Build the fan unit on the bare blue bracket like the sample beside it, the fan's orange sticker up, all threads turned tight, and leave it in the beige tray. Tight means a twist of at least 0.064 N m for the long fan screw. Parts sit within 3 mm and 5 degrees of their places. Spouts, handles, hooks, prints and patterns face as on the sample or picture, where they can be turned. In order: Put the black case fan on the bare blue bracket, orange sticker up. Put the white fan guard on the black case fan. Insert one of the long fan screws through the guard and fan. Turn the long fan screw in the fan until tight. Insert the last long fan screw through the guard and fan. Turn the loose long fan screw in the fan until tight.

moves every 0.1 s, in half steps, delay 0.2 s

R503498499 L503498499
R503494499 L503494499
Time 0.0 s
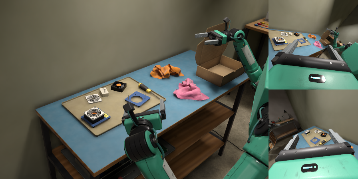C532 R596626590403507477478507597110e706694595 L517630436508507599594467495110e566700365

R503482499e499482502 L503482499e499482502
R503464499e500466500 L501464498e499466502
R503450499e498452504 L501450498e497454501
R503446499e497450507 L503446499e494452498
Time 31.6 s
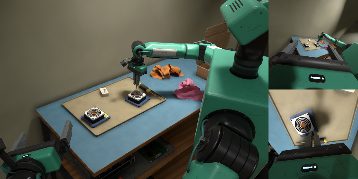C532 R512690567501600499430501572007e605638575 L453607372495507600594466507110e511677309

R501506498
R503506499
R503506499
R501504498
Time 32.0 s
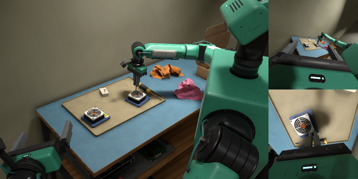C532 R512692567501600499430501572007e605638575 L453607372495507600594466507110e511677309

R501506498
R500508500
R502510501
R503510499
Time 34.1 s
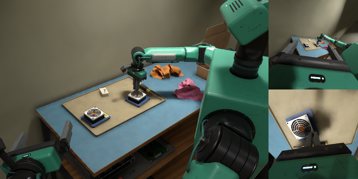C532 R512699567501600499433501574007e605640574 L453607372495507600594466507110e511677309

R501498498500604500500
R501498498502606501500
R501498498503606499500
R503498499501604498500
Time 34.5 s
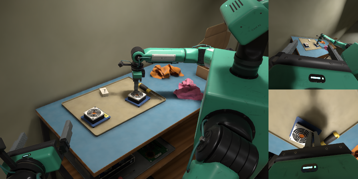C532 R512699567501600499501501600007e605642574 L453607372495507600594466507110e511677309

R503498499500604500500
R501498498502606501500
R501498498502606501500
R503498499501604498500e494526489
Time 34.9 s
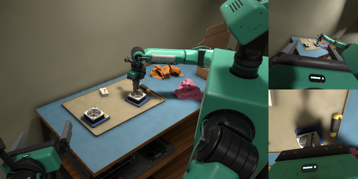C532 R512699567501600499571500571007e605645573 L453607372495507600594466507110e511677309

R503498499501604498500
R501498498500606500500
R501496498500606500500
R501496498501606498500
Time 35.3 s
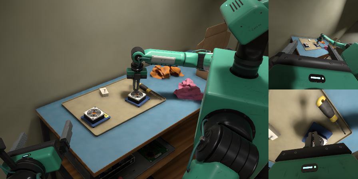C532 R512699567501600499600499501007e605649571 L453607372495507600594466507110e511677309

R503496499501606498500
R503498499502604501500
R501498498502598501500
R501498498501562498500
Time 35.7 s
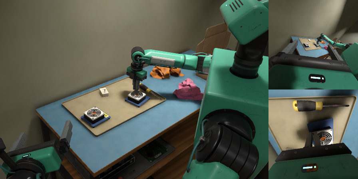C532 R512699567501600499572498431007e604653569 L453607372495507600594466507110e511677309

R501498498500524500500
hold
R503496499500500500500
hold
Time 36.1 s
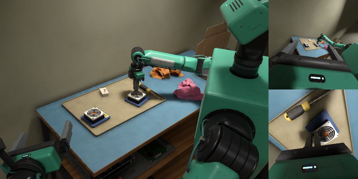C532 R512699567501600499542499409007e604656567 L453607372495507600594466507110e511677309

R503496499500498500510
R503496499500496500500
R503498499500488500500
R501500498500452500500
R500498500498414499500e499486508
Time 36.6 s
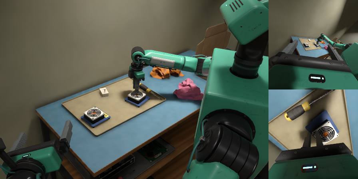C532 R512699567501600499543499410017e604656568 L453607372495507600594466507110e511677309

R502496501497394501500
R503498499499390502500
R503498499499390502500
R503498499500392500500
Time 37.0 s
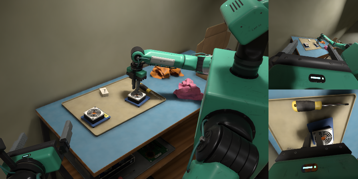C532 R512699567502600499583498444017e604653569 L453607372495507600594466507110e511677309

R503498499500392500500
R501498498499390502500
R502498501497390501500
R503498499497392501500
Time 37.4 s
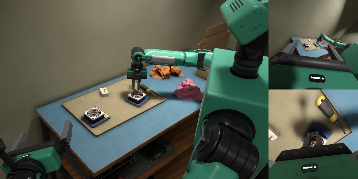C532 R512699567502600499595499530017e605647572 L453607372495507600594466507110e511677309

R503498499499392502500
R503498499499390502500
R500498500499390502500
R501498498500392500500
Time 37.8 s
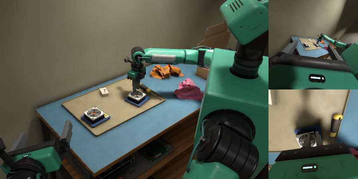C532 R512699567501600499554500584017e605644573 L453607372495507600594466507110e511677309

R503498499500392500500
R502498501499390502500
R502500501497390501500
R503498499497392501500
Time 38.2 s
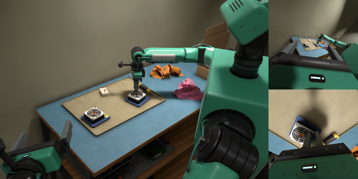C532 R512699567502600499477501597017e605641574 L453607372495507600594466507110e511677309

R503498499500392500500
R503498499500390500500
R501498498499390502500
R501498498497392501500
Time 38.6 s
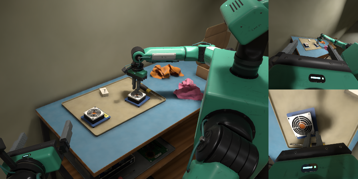C532 R512699567501600499414502551017e605639575 L453607372495507600594466507110e511677309

R503498499500392500500
R502498501499392502500
R503498499499390502500
R503498499498390499500
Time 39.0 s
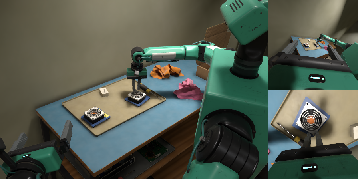C532 R512699567501600499403501474017e604637575 L453607372495507600594466507110e511677309

R501498498500392500500
R501498498499398502500
R501498498499434502500
hold
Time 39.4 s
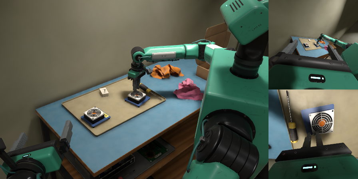C532 R512699567501600499452500413017e604636576 L453607372495507600594466507110e511677309

hold
hold
R500498500
R500498500500500500490
R500498500
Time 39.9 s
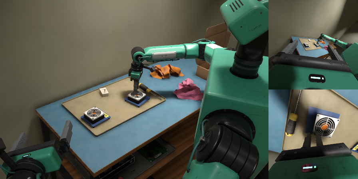C532 R512699567501600499479499402017e605635576 L453607372495507600594466507110e511677309

hold
hold
R500498500500508500497
R500498500501544498505
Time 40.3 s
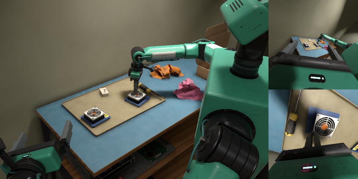C532 R512699567501600499479499402008e604635576 L453607372495507600594466507110e511677309

R500498500501584498500
R501498498502604501500
R503498499502610501500
R503498499503610499500
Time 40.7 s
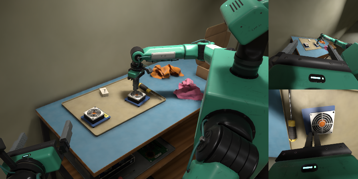C532 R512699567502600499441500419007e604636576 L453607372495507600594466507110e511677309

R501498498501610498500
R501498498500610500500
R503498499500610500500e498518495
R503498499503608499500
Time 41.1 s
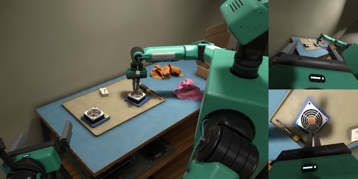C532 R512699567502600499401501486007e604637575 L453607372495507600594466507110e511677309

R503498499503608499500
R501498498500610500500
R501498498500610500500
R501498498500608500500
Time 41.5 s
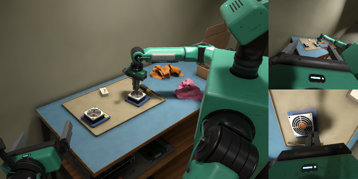C532 R512699567501600499421502561007e604640575 L453607372495507600594466507110e511677309

R501498498503610499500
R501498498503610499500
R501498498500610500500
R503496497500610500500
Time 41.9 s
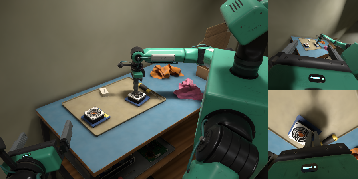C532 R512699567502600499490501599007e604642574 L453607372495507600594466507110e511677309

R502496496501608498500
R501498498503608499500
R501498498502610501500
R503496499502610501500e498524490
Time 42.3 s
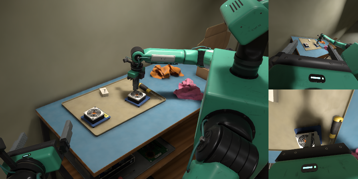C532 R512699567502600499564500577007e604645573 L453607372495507600594466507110e511677309

R503498499501610498500
R501498498501608498500
R500496500500608500500
R501496498502610501500
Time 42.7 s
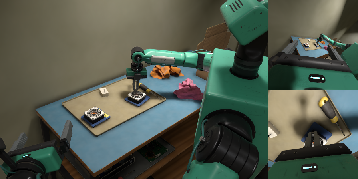C532 R512699567502600499600498507007e604649571 L453607372495507600594466507110e511677309

R503496499501610498500
R503498499501610498500
R500498500500602500500e492532483
R501498498500564500500
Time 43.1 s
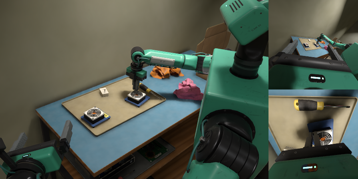C532 R512699567501600499574498433007e604653569 L453607372495507600594466507110e511677309

R501496498500524500500
hold
hold
hold
